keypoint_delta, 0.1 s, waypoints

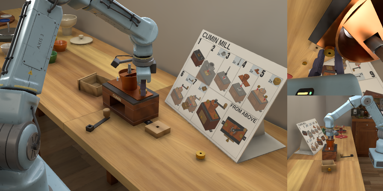R 1 557 1149, 0 100 1, -5 -1 100, 27. Base. Camera 672, 0 45 89, 100 -1 0

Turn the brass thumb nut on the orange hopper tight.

R503501500491500491509500511
